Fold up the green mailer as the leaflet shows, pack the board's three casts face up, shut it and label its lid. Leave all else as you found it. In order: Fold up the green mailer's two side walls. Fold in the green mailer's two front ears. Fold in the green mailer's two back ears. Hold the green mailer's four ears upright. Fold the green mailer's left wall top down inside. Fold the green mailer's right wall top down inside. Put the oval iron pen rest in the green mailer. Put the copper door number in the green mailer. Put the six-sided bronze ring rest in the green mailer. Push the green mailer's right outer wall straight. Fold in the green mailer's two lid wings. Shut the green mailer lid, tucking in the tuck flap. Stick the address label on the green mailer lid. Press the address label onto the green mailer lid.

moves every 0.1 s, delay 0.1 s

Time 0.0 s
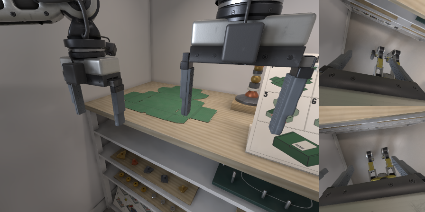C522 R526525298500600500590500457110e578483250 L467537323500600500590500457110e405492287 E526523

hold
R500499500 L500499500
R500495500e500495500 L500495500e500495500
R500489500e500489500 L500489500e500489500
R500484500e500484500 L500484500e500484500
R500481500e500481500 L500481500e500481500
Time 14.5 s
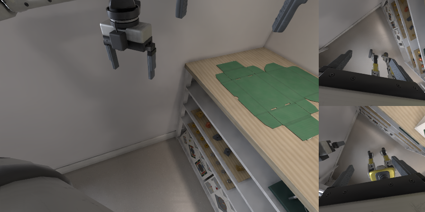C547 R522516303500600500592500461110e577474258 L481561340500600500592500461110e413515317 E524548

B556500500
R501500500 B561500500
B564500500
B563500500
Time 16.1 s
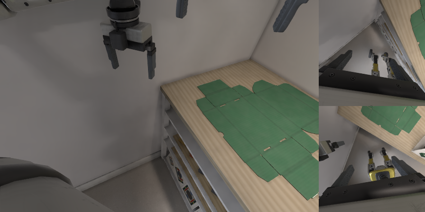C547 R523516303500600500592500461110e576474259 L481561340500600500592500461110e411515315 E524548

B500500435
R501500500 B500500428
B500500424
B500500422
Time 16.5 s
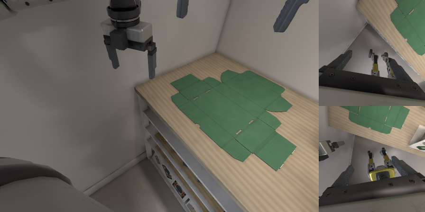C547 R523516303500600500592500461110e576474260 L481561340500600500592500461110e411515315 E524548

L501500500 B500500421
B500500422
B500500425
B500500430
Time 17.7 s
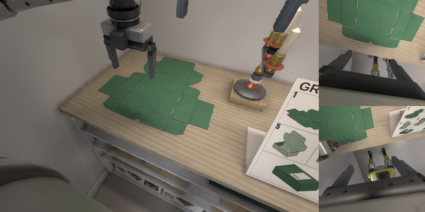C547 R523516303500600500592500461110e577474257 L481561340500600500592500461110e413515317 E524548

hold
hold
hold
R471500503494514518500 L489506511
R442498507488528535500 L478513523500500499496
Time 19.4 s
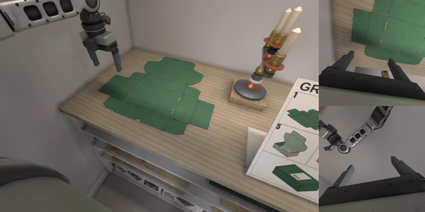C547 R482490338404508528473442423107e585496272 L448580374504600498592496460099e407525314 E524548

R530507550461526531500 L480516523
R533515547460526531500 L485518519
R537525544460525531500 L492519514
R539534541461525531497 L497519510
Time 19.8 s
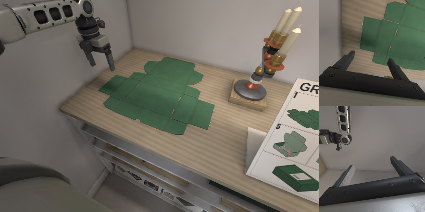C547 R495494362425496566495401488104e586502273 L439588385505600497591494459096e413528318 E524548

R541543535461526530500e502513504 L499520508
R541549528462527529500e501514505 L500520507
R540557519462527529500e503517504 L500521507
R536558511465526526500e501514504 L500519507
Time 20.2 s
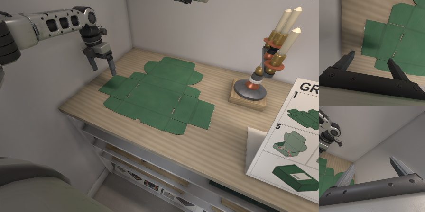C547 R513513376454515587543417537101e587508275 L438597388505600498591495459096e418532321 E524548

R523538504478517516500e500509503 L500512504
R508513501492506505500
L500500500
R499499500500500499500
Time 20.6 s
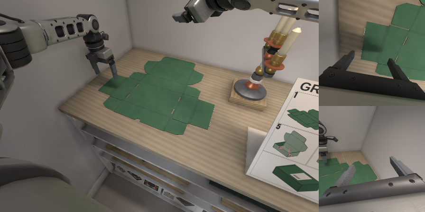C547 R520527378467531589565440546101e587510276 L438601389505600498591495459096e419533321 E524548

hold
L500500500
R502504500498502502500 L500501500
R514528497485512510500 L500508503
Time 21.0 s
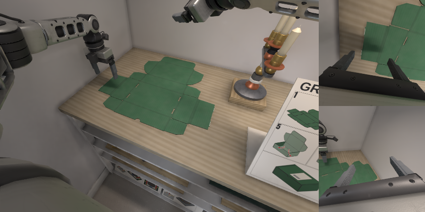C547 R520526378467532589565440546101e587510276 L438601390505600498591495459096e420533322 E524548

R526554493471523519497 L500515506
R529566484465529522500e501515503 L500512504
R526567475464530521500e500513503
R521565466464530518500e500514502 L499500500
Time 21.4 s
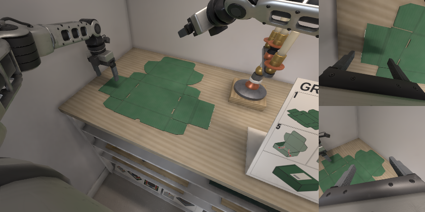C547 R530549373484561578591478536098e588516277 L438606391505600498591495459096e423535323 E524548

R519562460464531516500e499514502
R515557451463531512500
R511551444463531509497
R508546445466528507497
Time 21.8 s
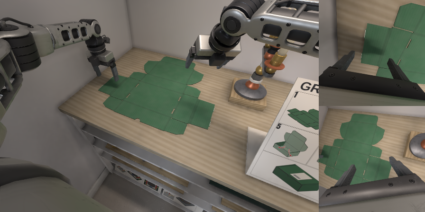C547 R538572358494589546600507500098e587521278 L438605391505600498591495459096e423535323 E524548

R508544453470524506500
R510542473479516504500
R512540493488508502500e494521502
R512540507495503501500e489519505
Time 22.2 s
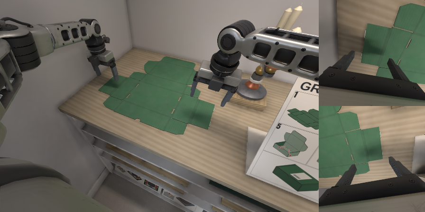C547 R542591339496600506592506462095e587530278 L438605391505600498591495459096e423535323 E524548

R512537513
R508523509
R503507504
hold
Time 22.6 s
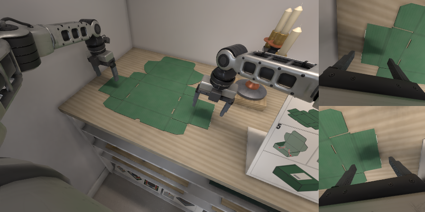C547 R546605343495600502591505459095e583537279 L438605391505600498591495459096e423535323 E524548

R500500500
R500501500 L501502500
R499508501 L503512500
R497515502 L505522500
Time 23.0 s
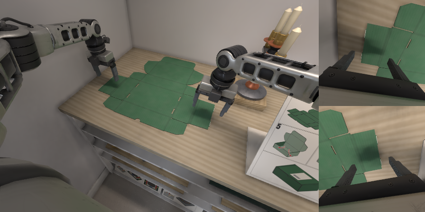C547 R546606343495600502591505459095e583538280 L438606391505600498591495459096e423536323 E524548

R495519503 L506528500
R495518503 L506526500
R496518502500501500500 L503516499
R497517502
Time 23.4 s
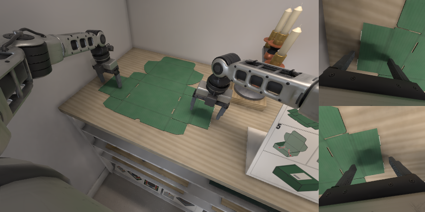C547 R545613344495600502591505459095e580542280 L440616391505600498591495459096e427541324 E524548

R498511502
R498504501
L501503500
hold
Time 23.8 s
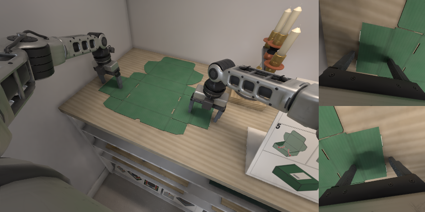C547 R544617344496600502591504459095e577544281 L440617391504600499591496459096e427541324 E524548

hold
R493502503 L507502497499501499500
R489502505 L512502495e498495500
R488501505 L512501496
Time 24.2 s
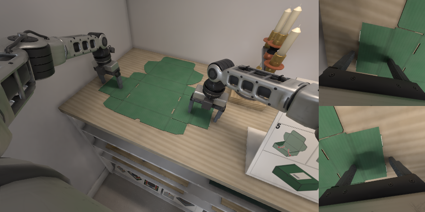C547 R544617345497600501591504458096e576544281 L441617391503600498591496459097e427541324 E524548

R493499503 L508499497
R496494502501500502500 L505494498
R496488502 L505488498
R493482502 L507482497
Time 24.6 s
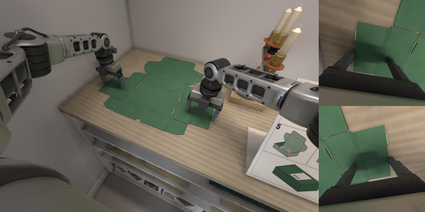C547 R542616345497600501591504458096e574544282 L443616390503600498591496459097e426540324 E524548

R490478503 L510479496
R487478505 L513479495
R484479506 L517480493
R481482508 L519482492
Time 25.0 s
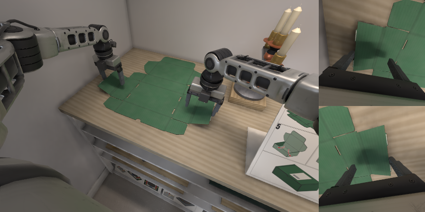C547 R540608346497600501591504458096e574540283 L445608389503600498591497459097e423536323 E524548

R482486508 L518487492
R493500502e499497500 L506501498
R507515496 L492516505
R513524493 L488524507
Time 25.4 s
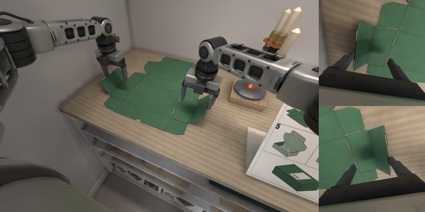C547 R536603348497600502591504458096e570537284 L449603388503600499591497459097e422533323 E524548

R511525494 L490525506
R509522494 L491522505
R509518495 L492518504
R503511499 L498511500
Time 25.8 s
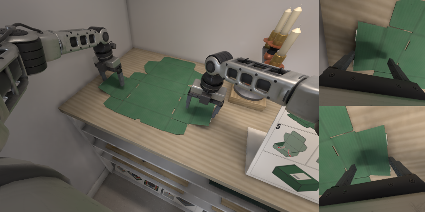C547 R542613345496600502591505459095e577543281 L443613390504600498591495459096e426540324 E524548

R494504503 L506504497
R491496504 L507497496
R493491503 L506491497
R490485504 L510485496
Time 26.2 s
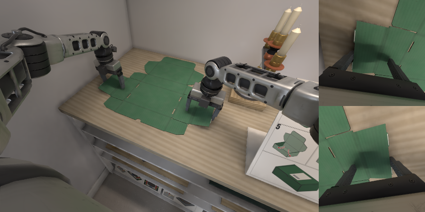C547 R541614346496600502591505458096e574543282 L444614390504600498591495459097e425539323 E524548

R488482505 L512482495
R486482506 L514484494e494487498
R486485506501500501494 L514486494499501499493
R492490503 L508490497
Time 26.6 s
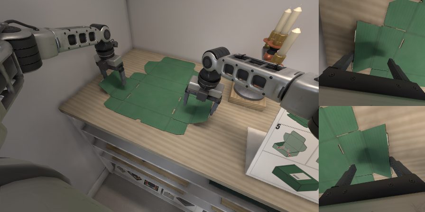C547 R537607348496600502591504458096e571539283 L448607388504600498591496459093e422534323 E524548

R498494500500500500471 L502494500500500499472
R501495500499500498500 L499495500501500502500
R500493500498500496500 L500494500502500504500
hold
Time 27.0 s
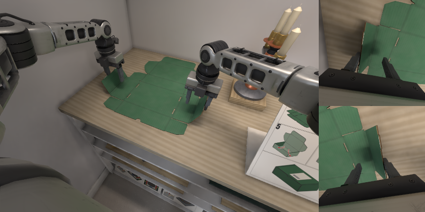C547 R536604348497600501591503458062e571538284 L448604388503600499591497459063e422533323 E524548

L501498500
hold
R499500501500500500460 L501500500500500500460
R499500501500500500460 L500500500500500500460
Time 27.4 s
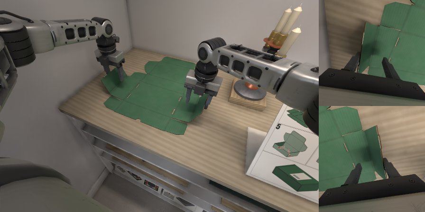C547 R536603348500600500591500458062e569537284 L448603388500600500591500459063e422532323 E524548

R499500500500500500460 L500500500500501500460
R500500500500500500474 L501501499500501500470
L501501499500500500500
hold
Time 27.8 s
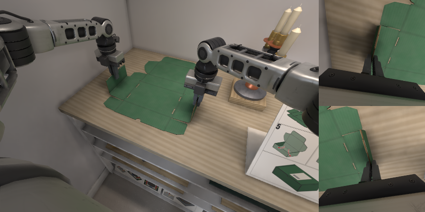C547 R536603348500600500591500458002e569537284 L448603388500600500591500458002e421532323 E524548

hold
hold
R488505506503500508529e502503498 L512504494496501492529
R477508511507500515540e505508498 L523508489493501485540
R469509513508500518533e504511497 L531510486491501482536
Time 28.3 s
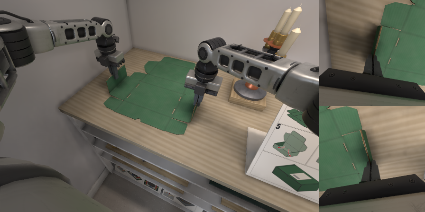C547 R534604349494600503591507459026e569539284 L451604387506600498591493459023e422534323 E524548

R474510513508501517500e505516495 L526510488491500483500
R480513510507501514496e503516497 L521513490493500486496
R487516507505500510500e501515496 L514517493495500490500
R492516504503500506500 L508517496497500494500
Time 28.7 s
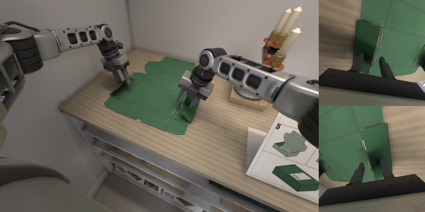C547 R524609353472595513587530461044e570545283 L461609382528595487587470460040e424539323 E524548

R497512501501500501510 L503512499499500499512
R507491497497500493508 L493491503503500507500
R518475492493500486489 L481474508507500514492
R528483487491500482500 L470483514509500518500
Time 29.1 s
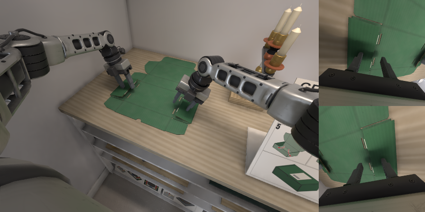C547 R523610353473595512587530461052e569545282 L462610382527595487587470460052e424539323 E524548

R532503484490500481491 L468504515509500519489
R526512488493501486500 L476512513507500514500
R514508494496500492493 L487508507504500507493
R506503497 L494503502501500503500
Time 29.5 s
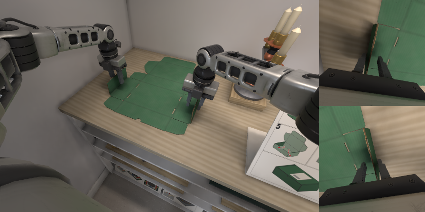C547 R536609348498600501591502458027e567540284 L449609387502600499591498458026e423535323 E524548

R502501499500500499474 L498501501500500501474
hold
hold
hold
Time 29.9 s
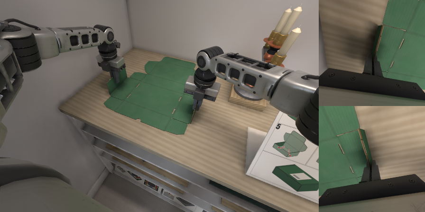C547 R537609348500600500591500459002e568540284 L448609388500600500591500459002e423536323 E524548

R498498499500500500500 L503498497500501500500
R495486491498501497500 L507486487502501503500
R492473483497501494500e507480501 L513473475503501505500e480479491
R488470478497501494500e507477500 L518470467503502505500
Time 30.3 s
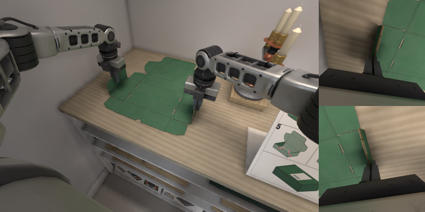C547 R537607346503600498591496459002e568539284 L448607386496600501591504459002e421534322 E524548

R485474479498502496500 L522475465502502504500
R485480482498502497500 L521481467501502504500
R487486482498501498500 L518487470500502502500
R498500476500501502500 L506501474499502498500
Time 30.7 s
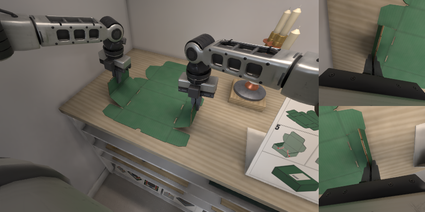C547 R533597337513599494589485458002e570532284 L456597373486599507590515459002e414527319 E524548

R510513469503502506500 L495514479497502494500
R514521468503502508500 L492522482496502493500
R511522472503501507500e537508483 L494523484496502493500
R508521477503501506500 L496523485496502493500
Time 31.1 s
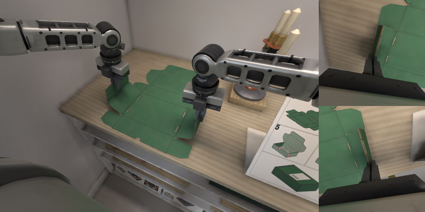C547 R536601325509600496589490456002e584533280 L455600365490599505590511457002e408528315 E524548

R506519480503501506522 L497521486497501493522
R503512488 L500513490498501495500
R501505495 L500505496
hold
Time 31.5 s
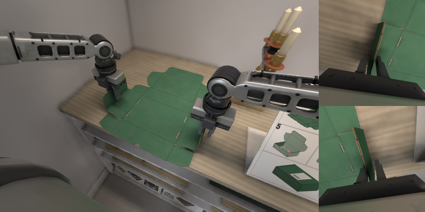C547 R539607317502600499590498456024e594535274 L453607360498600501590503456024e404531312 E524548

R499499500500500501540 L500499499499500500540
R496493497501500503500 L499493494498500497500
R491487492503500506538 L499486489497500495538
R487486486503500506500 L496486482497500494500
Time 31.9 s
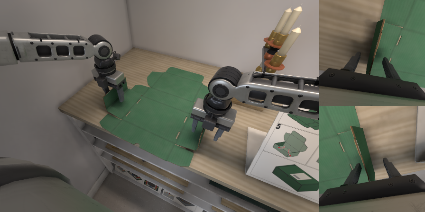C547 R538605316499600500590501456079e596535273 L453605358501600499589499455079e402530309 E524548

R484491481502500504507 L494491475498500496507
R479499473 L489499467
R474506467500500500500e492503505 L487506461
R474513471499500499500e488505508 L491513463500500501500
